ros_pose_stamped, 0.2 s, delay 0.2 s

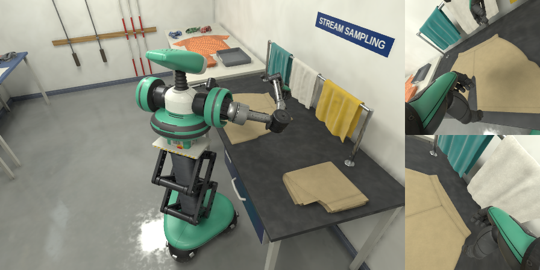R 562 -409 966, 0 0 -100, 92 -39 0, 60, tips 15 9 124, 21 84 125, 4 84 125, -12 85 122, -27 87 109. L 371 -106 960, 1 1 -100, -90 43 0, 60, tips 14 -9 124, 21 -84 125, 4 -84 125, -12 -85 122, -27 -87 109. Base. Camera -910 -623 1830, 69 38 -62, 43 -90 -7
right_pose: {position: {x: 0.5615, y: -0.4088, z: 0.9660}, orientation: {x: -0.833, y: -0.553, z: 0.002, w: 0.001}}
right_gripper: {position: 0.0596}
right_thumb: {thumb_x: 0.0152, thumb_y: 0.0094, thumb_z: 0.1242}
right_index: {index_x: 0.0210, index_y: 0.0840, index_z: 0.1254}
right_middle: {middle_x: 0.0040, middle_y: 0.0840, middle_z: 0.1251}
right_ring: {ring_x: -0.0124, ring_y: 0.0851, ring_z: 0.1217}
right_little: {little_x: -0.0274, little_y: 0.0870, little_z: 0.1091}
left_pose: {position: {x: 0.3712, y: -0.1064, z: 0.9595}, orientation: {x: -0.533, y: 0.846, z: 0.002, w: 0.006}}
left_gripper: {position: 0.0597}
left_thumb: {thumb_x: 0.0145, thumb_y: -0.0093, thumb_z: 0.1243}
left_index: {index_x: 0.0209, index_y: -0.0840, index_z: 0.1254}
left_middle: {middle_x: 0.0041, middle_y: -0.0840, middle_z: 0.1248}
left_ring: {ring_x: -0.0124, ring_y: -0.0850, ring_z: 0.1216}
left_little: {little_x: -0.0274, little_y: -0.0870, little_z: 0.1091}
base: {forward: 0.0000, left: 0.0000, turn_left: 0.000}

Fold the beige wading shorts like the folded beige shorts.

right_pose: {position: {x: 0.5670, y: -0.4342, z: 0.9245}, orientation: {x: -0.857, y: -0.516, z: 0.002, w: -0.002}}
right_thumb: {thumb_x: 0.0153, thumb_y: 0.0091, thumb_z: 0.1242}
right_middle: {middle_x: 0.0041, middle_y: 0.0838, middle_z: 0.1251}
right_ring: {ring_x: -0.0124, ring_y: 0.0849, ring_z: 0.1217}
right_little: {little_x: -0.0279, little_y: 0.0865, little_z: 0.1090}
left_pose: {position: {x: 0.3225, y: -0.1612, z: 0.9191}, orientation: {x: -0.460, y: 0.888, z: -0.001, w: 0.005}}
left_gripper: {position: 0.0603}
left_thumb: {thumb_x: 0.0143, thumb_y: -0.0091, thumb_z: 0.1245}
left_index: {index_x: 0.0209, index_y: -0.0841, index_z: 0.1254}
left_ring: {ring_x: -0.0124, ring_y: -0.0848, ring_z: 0.1216}
left_little: {little_x: -0.0278, little_y: -0.0865, little_z: 0.1090}
